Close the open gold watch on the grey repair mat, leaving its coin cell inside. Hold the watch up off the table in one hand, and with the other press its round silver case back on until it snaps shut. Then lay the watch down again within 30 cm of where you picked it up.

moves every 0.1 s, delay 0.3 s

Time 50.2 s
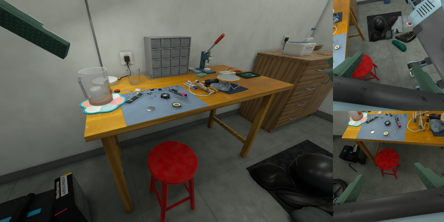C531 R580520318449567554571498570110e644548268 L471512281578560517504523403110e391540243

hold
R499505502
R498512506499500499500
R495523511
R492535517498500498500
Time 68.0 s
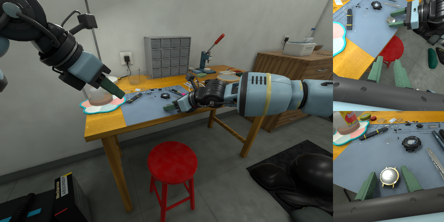C531 R504577384433550555563500577054e603536311 L467541336540578549576502435026e407537256

R501500501500500500460
R500500501500500500460
R500500500500500500460
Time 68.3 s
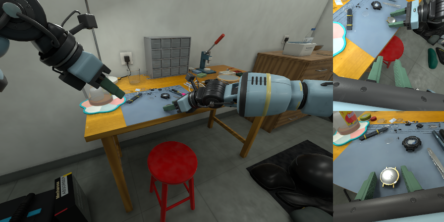C531 R504577384433550555563500577054e603536311 L467541336540578549576502435026e407537256

R500500499500500500462
R500500500
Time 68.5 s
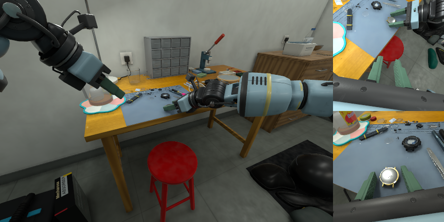C531 R505577385433550555563500577043e603536311 L467541336540578549576502435026e407537256

hold
R500499500
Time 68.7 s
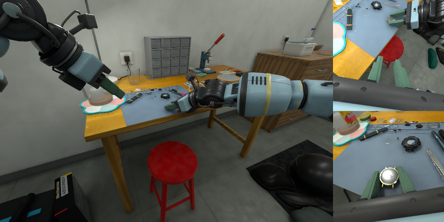C531 R504577385433550555563500577038e603536311 L467541336540578549576502435026e407537256

R499496500 L500501502500499500500
R498492499 L500502504499498500496
R493487495500498500500 L500503506499497500500
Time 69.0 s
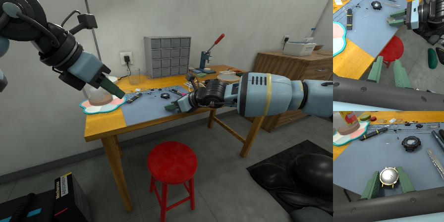C531 R504577385433550555563500577038e603536311 L467541336540578549576502435026e407537256

R486484491500497500500 L499505509499496501494
R477484486500495500500 L499507512498495501500
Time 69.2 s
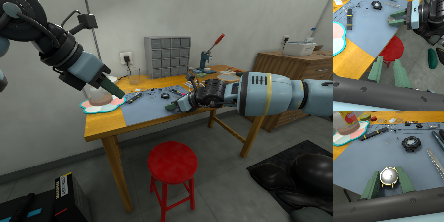C531 R504576384433550555563500577038e603535311 L467541337539578549576502436023e407537256

R470487482500493500500 L499508515497493501494
R467490479500491500500e484496506 L499509518497492501500
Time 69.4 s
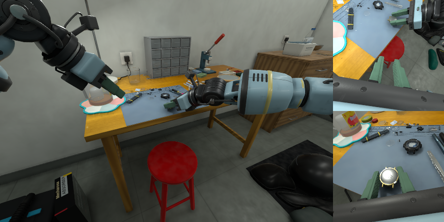C531 R502573383432550554562500579038e602533311 L467542339538578549578502438016e409536257

R465491478500491500500e483497506 L498510518498492501500
R464491478500491500500e480495506 L498510517498492502500
